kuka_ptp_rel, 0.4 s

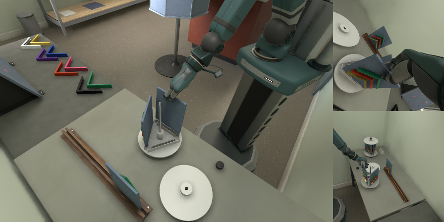R joints 1 19 130 -16 -28, 567 -14 241, 23 -29 -93, 93 35 12, 3, tips 15 37 124, 20 54 125, 5 55 124. Torso joints 698. Base. Camera 837 381 706, -35 -56 -75, -86 51 3

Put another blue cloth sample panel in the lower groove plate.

PTP_REL {A1 -0.07, A2 1.07, A3 -0.32, A4 -0.75, A5 0.05}
GRIP(0.0)
